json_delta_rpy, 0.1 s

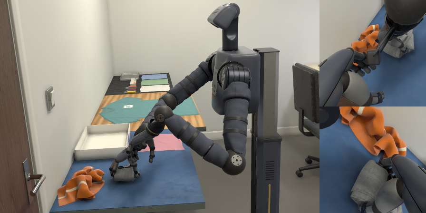R 547 166 18, 0 0 -100, 100 7 0, 72, tips 16 4 124, 21 89 125, 4 93 125, -12 92 121, -27 90 109. L 456 285 144, 0 0 -100, -91 41 0, 48, tips 15 -15 124, 21 -78 125, 4 -79 125, -13 -79 122, -27 -81 109. Base. Camera 372 1731 748, 0 -97 -26, -100 1 -6

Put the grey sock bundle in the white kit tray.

{"right": {"grip": 0.52, "thumb": {"thumb_x": 0.4, "thumb_y": 4.8, "thumb_z": -0.2}, "index": {"index_x": 0.0, "index_y": -3.6, "index_z": -0.3}, "middle": {"middle_x": 0.0, "middle_y": -3.1, "middle_z": 0.0}, "ring": {"ring_x": 0.0, "ring_y": -3.2, "ring_z": 0.0}, "little": {"little_x": 0.1, "little_y": -3.7, "little_z": 0.1}}, "left": {"grip": 0.51}}
